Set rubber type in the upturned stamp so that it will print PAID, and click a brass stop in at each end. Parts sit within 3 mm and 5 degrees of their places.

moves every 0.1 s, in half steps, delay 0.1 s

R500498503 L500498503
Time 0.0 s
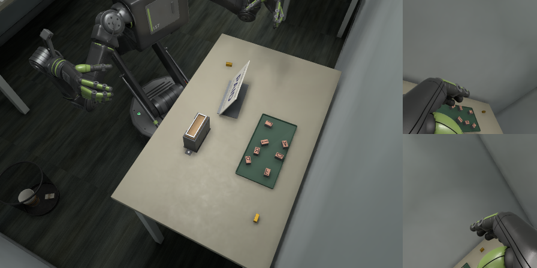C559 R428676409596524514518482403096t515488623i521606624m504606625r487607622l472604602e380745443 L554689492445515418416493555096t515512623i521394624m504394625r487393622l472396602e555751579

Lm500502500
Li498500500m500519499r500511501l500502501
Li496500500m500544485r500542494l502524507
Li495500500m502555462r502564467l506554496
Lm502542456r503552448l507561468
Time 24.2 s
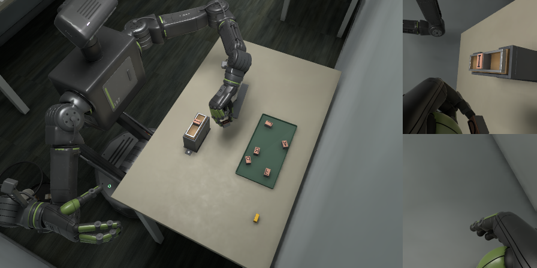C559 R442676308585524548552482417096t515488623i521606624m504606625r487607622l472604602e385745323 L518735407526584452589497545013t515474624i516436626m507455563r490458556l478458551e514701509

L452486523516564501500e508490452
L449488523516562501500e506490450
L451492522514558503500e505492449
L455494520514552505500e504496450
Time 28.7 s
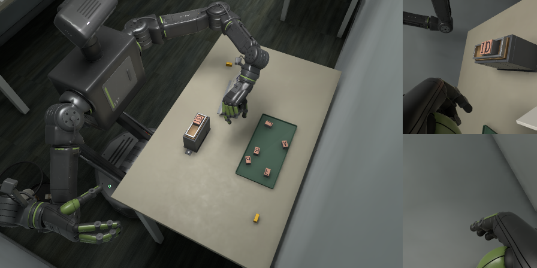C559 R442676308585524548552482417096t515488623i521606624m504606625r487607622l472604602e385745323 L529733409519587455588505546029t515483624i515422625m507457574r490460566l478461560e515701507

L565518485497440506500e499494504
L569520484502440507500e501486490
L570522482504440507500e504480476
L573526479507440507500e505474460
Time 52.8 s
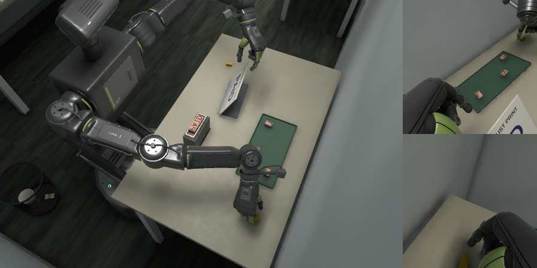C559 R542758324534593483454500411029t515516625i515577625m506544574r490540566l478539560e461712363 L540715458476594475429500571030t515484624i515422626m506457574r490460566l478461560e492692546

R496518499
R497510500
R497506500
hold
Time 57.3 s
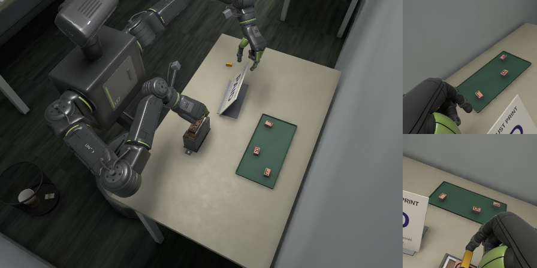C559 R495731412517592534589500454012t515529624i515567625m506545562r490542556l478541551e442698335 L540715458476594475429500571030t515484624i515422626m506457574r490460566l478461560e492692546

R496504504500498500500
hold
hold
R503502506
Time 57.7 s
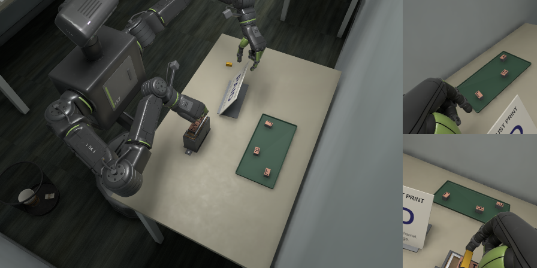C559 R494732413517593534590500456012t515529624i515567625m506545562r490542556l478541551e442698335 L540715458476594475429500571030t515484624i515422626m506457574r490460566l478461560e492692545

R507508513501502499500
R509514517
R509518517501504499500
R504518510
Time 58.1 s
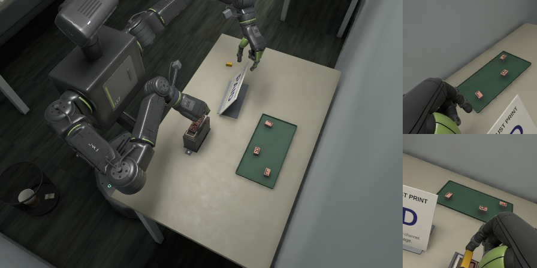C559 R496735416517592535589500455012t515529624i515567625m506545562r490542556l478541551e445700338 L540715458476594475429500571030t515484624i515422626m506457574r490460566l478461560e492692545

R497516500
R496512496
R496508496
R497508497
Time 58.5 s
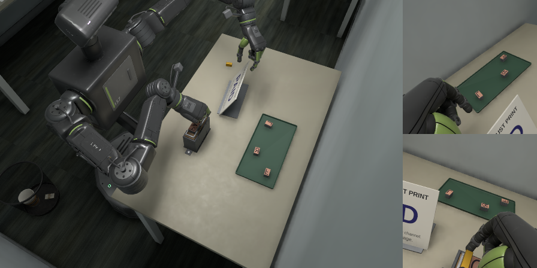C559 R497738417518592535589500454012t515529624i515567625m506545562r490542556l478541551e446702339 L540715458476594475429500570030t515484624i515422626m506457574r490460566l478461560e492692546

R497508500
R497506500
R497506500
R497506497
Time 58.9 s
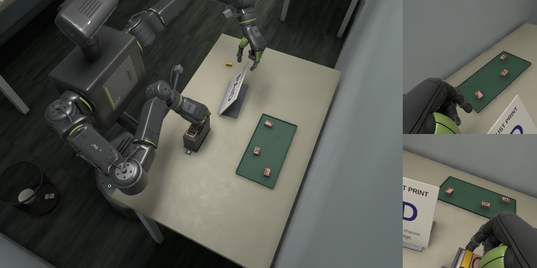C559 R497740417518592535589500454012t515529624i515567625m506545562r490542556l478541551e446703338 L540715458476594475429500571030t515484624i515422626m506457574r490460566l478461560e492692545

R497506497
R497502500
hold
hold
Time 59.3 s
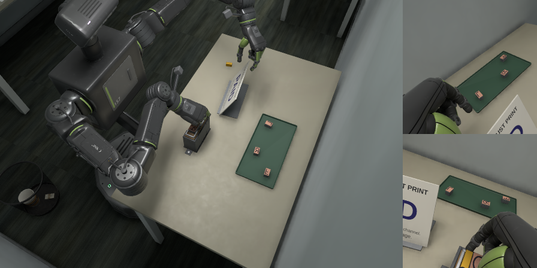C559 R497742417518592535589500454012t515528624i515567625m506545562r490542556l478541551e446704338 L540715458476594475429500571030t515484624i515422626m506457574r490460566l478461560e492692545

hold
Rt500505499i501495499
R499496499t500499500i500499500
Rt500498500i500502500
R499494499t500496500i500504500
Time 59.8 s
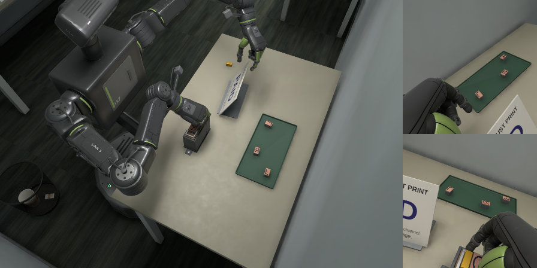C559 R497742417518592534589500454014t515527624i515567625m506545562r490542556l478541551e446704338 L540715458476594475429500571030t515484624i515422626m506457574r490460566l478461560e492692545

R497486500t500489500i500511500m500499503r500499502l500499501
R496478499t500488500i500511500m500499507r500497503l501497503
R493474502494500503500t500491500i500507500m500498507r500499506l500498505
R490474504489500506500m500500506r500499504l500499503
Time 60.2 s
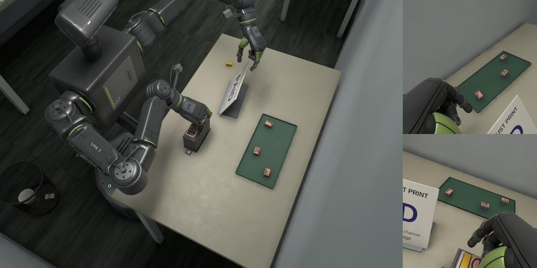C559 R496739417518592534589500454029t515517624i515578625m507543567r490540559l479539553e446702338 L540715458476594475429500571030t515484624i515422626m506457574r490460566l478461560e492692545

R487482510485500507500m500500505r500499503l500500502
R486492509483500509500m500501504r500500502l501500502
R486496509482500510500r500500502
R486498509483500509500r500500502
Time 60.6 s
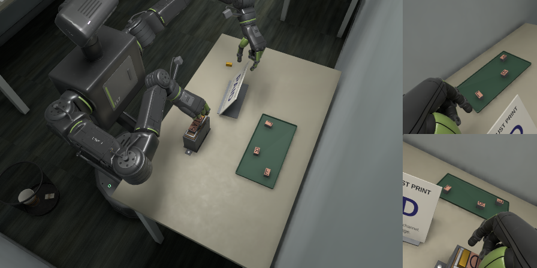C559 R494736418512597523589500454032t515514624i515579625m506543573r490540563l479539557e449696344 L540715458476594475429500571030t515484624i515422626m506457574r490460566l478461560e492692546

R485500510483498509500r500500502l500500502
R485500510483498509500e515466534
R487498507483500509500e512460534
R487498507485500507500r500501501l500500501e509460534
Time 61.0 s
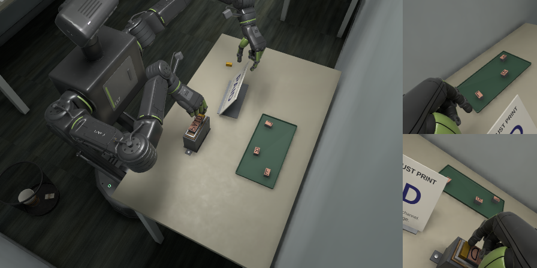C559 R491736420505599511589500454032t515514624i515579625m506544574r490540565l478539559e453690350 L540715458476594476429500571030t515484624i515422626m506457574r490460566l478461560e492692545

R489500506487500507500e507468530
R490502504490500504500e505472524
R492508503494500503500e503480520
R494512500496500501500e502486513
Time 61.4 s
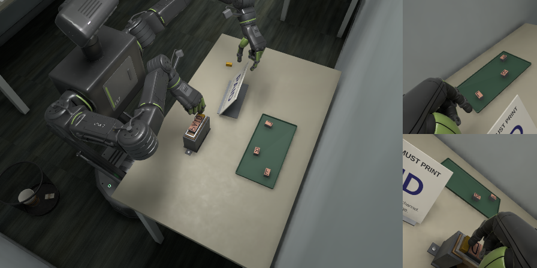C559 R489737421501600502589500454032t515514624i515579625m506544574r490540566l478539559e454683356 L540715458476594475429500571030t515484624i515422626m506457574r490460566l478461560e492692545

R496514499e502494507
R496512496500500500500
R494518494i500501501
R493524493
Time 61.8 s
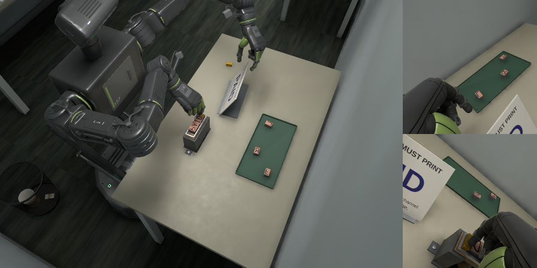C559 R489739421501600500589499454032t515514624i515578625m506544574r490540566l478539559e454681358 L539715458476594475429500571030t515484624i515422626m506457574r490460566l478461560e492692545

R493530493i500503501
R491534492
R491534489
R491534489i499503501
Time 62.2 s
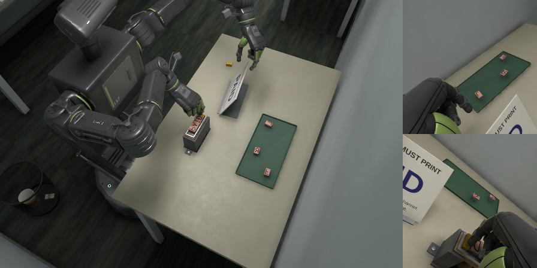C559 R489739420505600500589496454032t515514624i516578625m506544574r490540566l478539559e454681357 L539715458476594475429500571030t515484624i515422626m506457574r490460566l478461560e492692545

R493534493
R496534496
R499534499i498503502
R497532500
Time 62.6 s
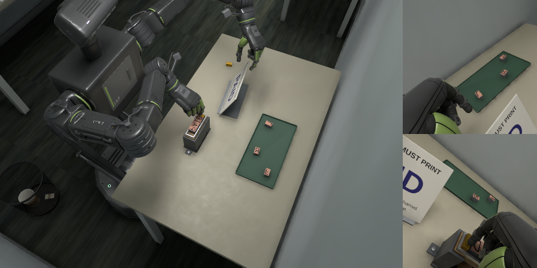C559 R489739420506600500589495454032t515514624i515578624m506544574r490540566l478539559e454681357 L539715458476594475429500570030t515484624i515422626m506457574r490460566l478461560e492692545

R497524500i499504502
R499514499i500504501
R499504499i500504501
R496494499
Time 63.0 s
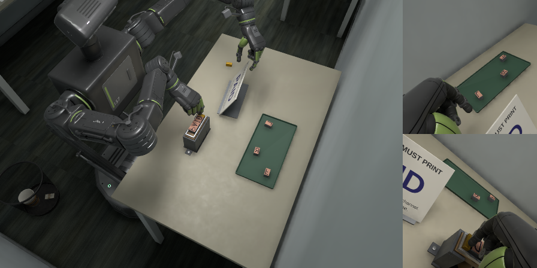C559 R489739421504600499589496454032t515514624i514579626m506544574r490540566l478539559e454681358 L539715458476594475429500571030t515484624i515422626m506457574r490460566l478461560e492692545

R486478500i501504501
R470462502i501501500e487466502
R456464505i501497499e482450507
R453474508e486460511
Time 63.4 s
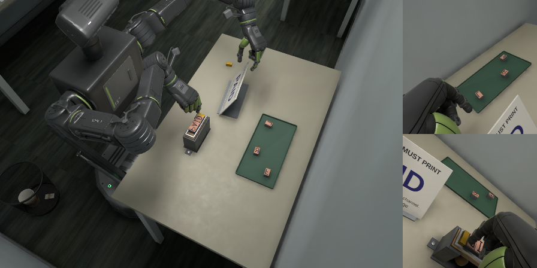C559 R485734422500600501589500454034t515514624i515582627m506544574r490540566l478539559e453677358 L540715458476594475429500571030t515484624i515422626m506457574r490460566l478461560e492692545

R465484505
R482490502
R492494500
hold
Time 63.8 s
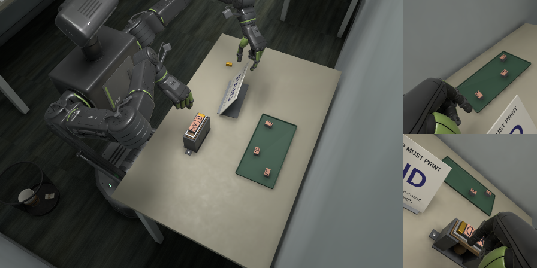C559 R479731423500600501589500454033t515514624i515579626m506544574r490540566l478539559e451671359 L540715458476594475429500571030t515484624i515422626m506457574r490460566l478461560e492692545

hold
hold
R497490494
R494480486501498499500
R487470462503496497500
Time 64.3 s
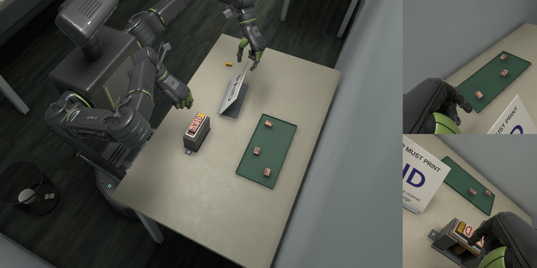C559 R478729422500600501589500454033t515514624i515579626m506544574r490540566l478539559e450671359 L540715458476594475429500571030t515484624i515422626m506457574r490460566l478461560e492692545

R479466438506496497500
R473468415507494498500
R470472401508492497500
R469478397510490496500
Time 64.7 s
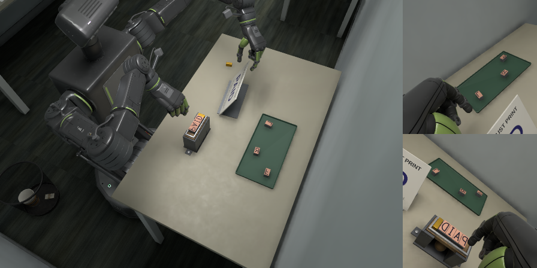C559 R474723408502600505591501458033t515514624i515579626m506544574r490540566l478539559e440671344 L540715458476594475429500571030t515484624i515422626m506457574r490460566l478461560e492692545

R468480396511490494500
R469482394511490494500
R469484394513488496500e348562427
R468488396513486496500e341562448
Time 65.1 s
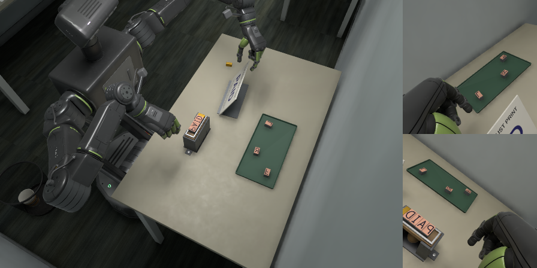C559 R468719385505599514594500465033t515514624i515579626m506544574r490540566l478539559e414682321 L540715458476594475429500571030t515484624i515422626m506457574r490460566l478461560e492692545

R468488393514488494500e344564471
R469490391513488496500e356556491
R469490391511488497500
R469492394511490497500
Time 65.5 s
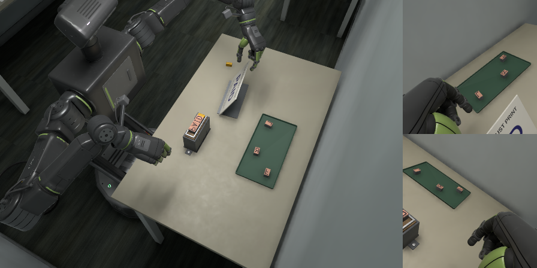C559 R461717363506597525597500474033t515514624i515579626m506544574r490540566l478539559e380695313 L539715458476594475429500571030t515484624i515422626m506457574r490460566l478461560e492692546

R469492394508492497500
R472494403507492498500
R475494414507494498500
R484496439504496499500
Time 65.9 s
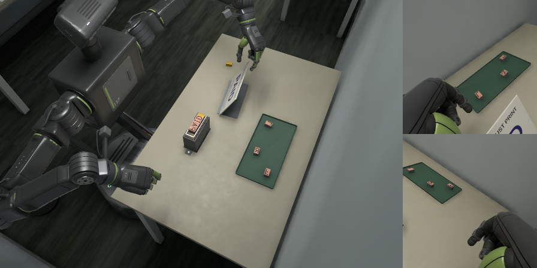C559 R455716344506595532598500480033t515514624i515579626m506544574r490540566l478539559e362702317 L539715458476594475429500571030t515484624i515422626m506457574r490460566l478461560e492692545

R491498466
R496500487
hold
hold
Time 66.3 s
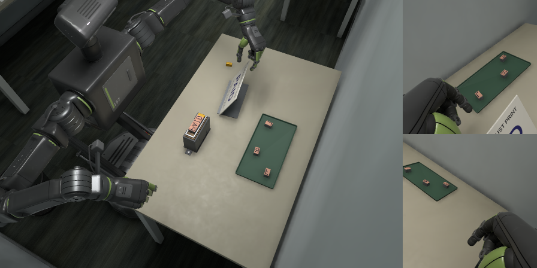C559 R453715334506594534598500482033t515514624i515579626m506544574r490540566l478539559e358703318 L539715458476594475429500571030t515484624i515422626m506457574r490460566l478461560e492692545

hold
hold
R501498501
R504498501
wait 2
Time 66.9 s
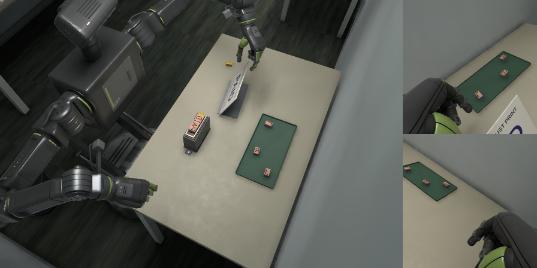C559 R453715335506594533598500481033t515514624i515579626m506544574r490540566l478539559e358702318 L539715458476594476429500571030t515484624i515422626m506457574r490460566l478461560e492692545

R499500501
hold
R499496501 L500494500
R500486500e500486500 L500486500e500484500
R500474500e500472500 L500474500e499472501
R500464500e499462501 L500464500e499462501
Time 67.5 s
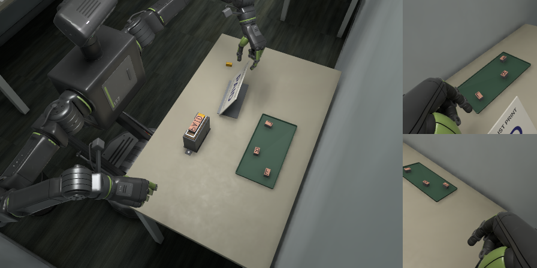C559 R453713335506594533598500481033t515514624i515579626m506544574r490540566l478539559e359701318 L539713458476594475429500571030t515484624i515422626m506457574r490460566l478461560e492691545

R500456500e500458500 L499456501e500458500
R500444500e504454499 L499444501e501452499
R499442501e504452499 L500444500e501452499
R499450501e500454500 L500452500e501454499
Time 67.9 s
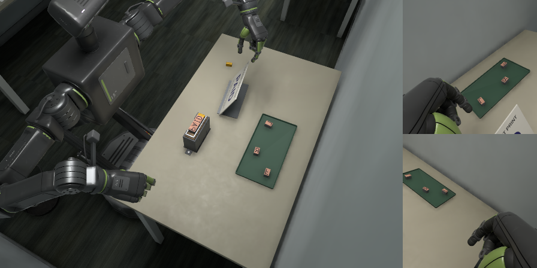C559 R453703335506594533598500481033t515514624i515579626m506544574r490540566l478539559e359692317 L539702458476594475429500571030t515484624i515422626m506457574r490460566l478461560e492682545

R500454500e500454500 L499454501e500454500
R499456499e500456500 L499456501e500456500
R497454500e500456500 L497454500e500456500
R499456501e500456500 L499456499e500456500
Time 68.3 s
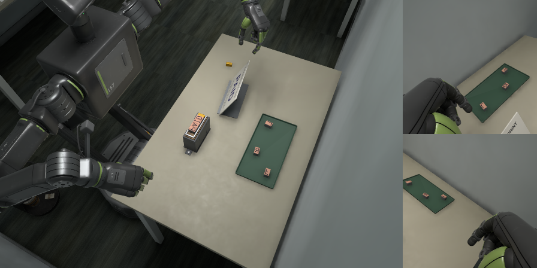C559 R453693335506594533598500482033t515514624i515579626m506544574r490540566l478539559e359682317 L539692458476594476429500571030t515484624i515422626m506457574r490460566l478461560e492672545

R499454501e500454500 L500454500e500454500
R499454501e500454500 L499452501e500454500
R499454501e500454500 L499454501e500456500
R499454501e500454500 L499454501e500456500
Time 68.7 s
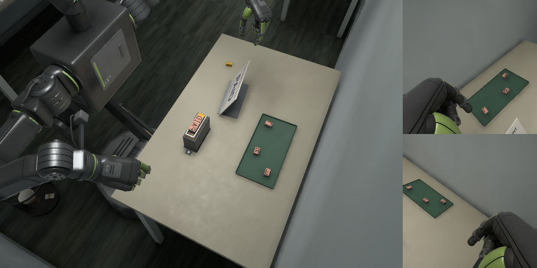C559 R453683335506594533598500482033t515514624i515579626m506544574r490540566l478539559e359672317 L539682458476594475429500571030t515484624i515422626m506457574r490460566l478461560e492662545

R499458501e499456501 L499460501e499456501
R497470500e496460501 L499470501e499462501
R497484500e496476501 L499482501e499478501
hold
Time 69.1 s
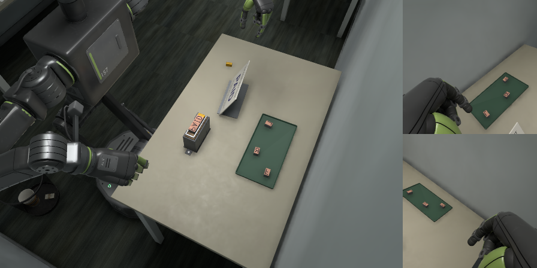C559 R453676335506594533598500481033t515514624i515579626m506544574r490540566l478539559e359663318 L540676458476594476429500571030t515484624i515422626m506457574r490460566l478461560e492653545

hold
hold
hold
R499496501
L497500503
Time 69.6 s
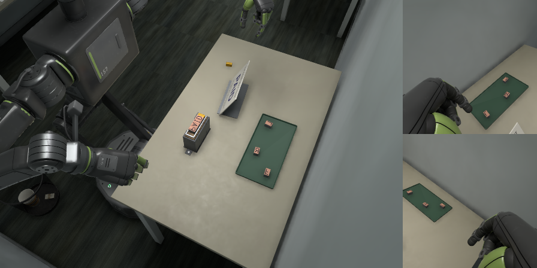C559 R453676335506594533598500482033t515514624i515579626m506544574r490540566l478539559e358662318 L540675458476594476429500571030t515484624i515422626m506457574r490460566l478461560e492652546

L494510509500498500500
L492526520500496500500
L489542534500494500500
L486560545501492499500
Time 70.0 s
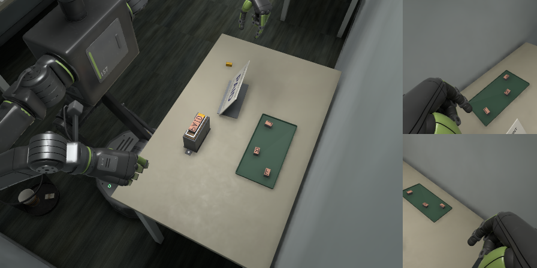C559 R453675334506594534598500481033t515514624i515579626m506544574r490540566l478539559e358662318 L539679461476594475428500569030t515484624i515422626m506457574r490460566l478461560e490654547

L485574555501488499500
L484582560501486499500
L482584561501484499500
L481584560501482499500
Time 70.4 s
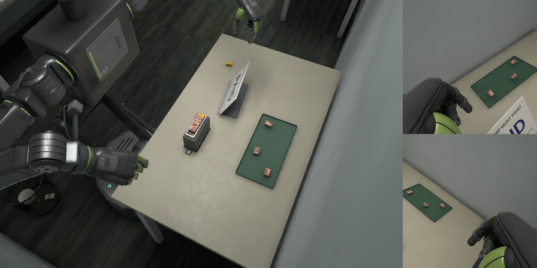C559 R453675335506594533598500481033t515514624i515579626m506544574r490540566l478539559e358662318 L536694471479594474422500563030t515484624i515422626m506457574r490460566l478461560e480663556

L481584560501478499500
L482582558503478497500e437536525
L482586558503478497500e438532521
L482586555501478499500e438530518
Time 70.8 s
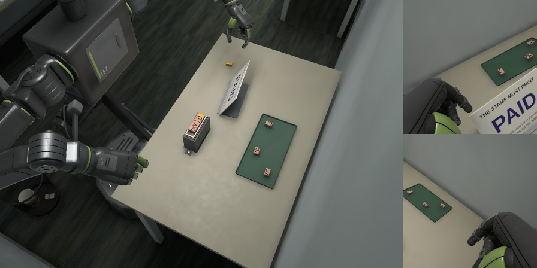C559 R453675335506594533598500482033t515514624i515579626m506544574r490540566l478539559e358662318 L533716485485595472413500549030t515484624i515422626m506457574r490460566l478461560e466672563

L482586558503480500500
L484584557503482500500
L485588555503484500500
L485584550501486499500
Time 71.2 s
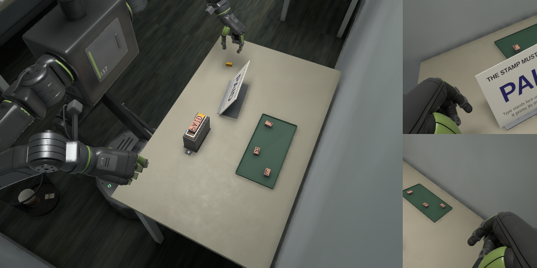C559 R453675335506594533598500482033t515514624i515579626m506544574r490540566l478539559e358662318 L529735497489595472406500535030t515484624i515422626m506457574r490460566l478461560e454676566

L488574544501488499500e492484503
L491562533501492499500e510472501
L493546521500494500500e518476498
L496530513500496500500e516482498
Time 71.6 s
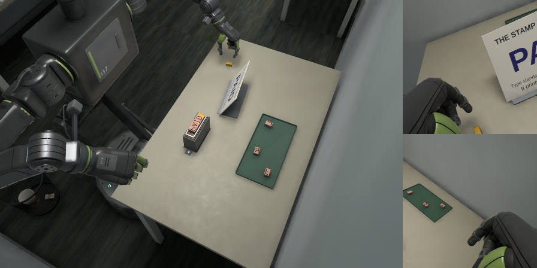C559 R453675335506594533598500481033t515514624i515579626m506544574r490540566l478539559e358662318 L527751506492596472404500528030t515484624i515422626m506457574r490460566l478461560e451673567

L499516507e513488498
L500508503e510492498
L500502500
hold
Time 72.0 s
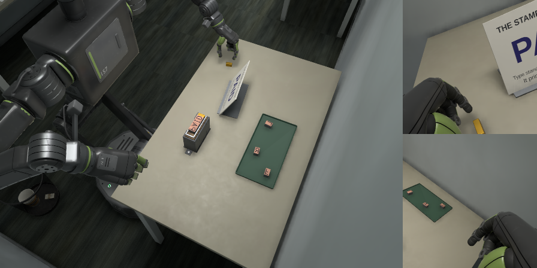C559 R453675335506594533598500481033t515514624i515579626m506544574r490540566l478539559e358662318 L527755507493596471404500526030t515484624i515422626m506457574r490460566l478461560e454670566

hold
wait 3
L503500500
hold
hold
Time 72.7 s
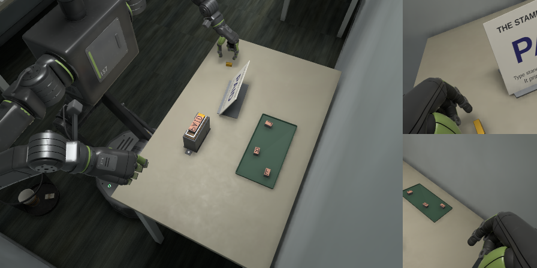C559 R453675335506594533598500481033t515514624i515579626m506544574r490540566l478539559e358662318 L527755507493596472404500526030t515484624i515422626m506457574r490460566l478461560e455670566

hold
L504506496500496500500
L510514493500494500500e518504496
L511520494500494500500e525498494
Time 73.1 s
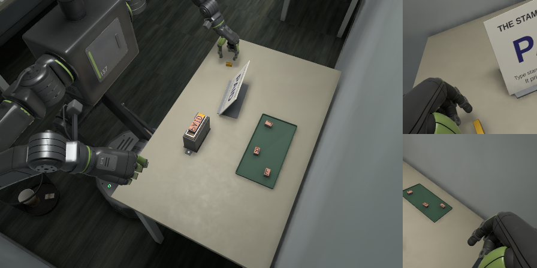C559 R453675335506594533598500481033t515514624i515579626m506544574r490540566l478539559e358662318 L527755507493596472403500525030t515484624i515422626m506457574r490460566l478461560e455670566

L506526497e528500491
L503526497e524500493
L500522497e521502493
L499516501
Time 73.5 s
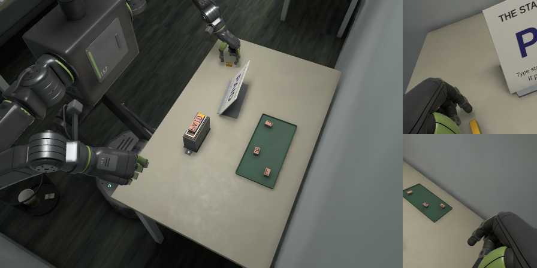C559 R453675335506594533598500481033t515514624i515579626m506544574r490540566l478539559e358662318 L529762506493596471403500523030t515484624i515422626m506457574r490460566l478461560e461670565

L499510501
hold
hold
hold
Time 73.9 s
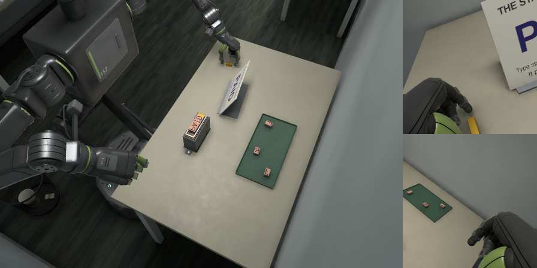C559 R453675335506594533598500481033t515514624i515579626m506544574r490540566l478539559e358662318 L529764506493596472403500523030t515484624i515422626m506457574r490460566l478461560e463671564

Lt500495500i500505500
hold
Lt500495500i500506500
Lt500496500i500506500
Lt500496500i500506500
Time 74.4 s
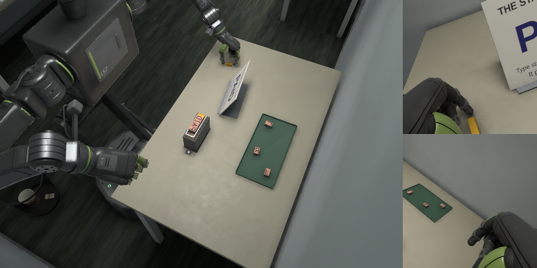C559 R453675335506594533598500481033t515514624i515579626m506544574r490540566l478539559e358662318 L529764506493596472403500523022t515479624i515428626m506457574r490460566l478461560e463671564

Lt500496500i500506500
Lt500496500i500506500
Lt500496500i500506500
Lt500498500i500502500
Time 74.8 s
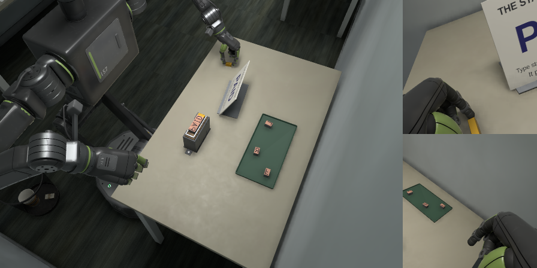C559 R453675335506594533598500482033t515514624i515579626m506544574r490540566l478539559e358662318 L529764506493596472403500523015t515475625i515434626m506457574r490460566l478461560e463671564

Lt500496499i500505498r500500499
Lt500491498i501509497m500500498r500500497l501499498
Lt501488497i502512496m500500497
Lm500500497r500500497l501499497
L499488499t501488497i502512497m500500497r500500497
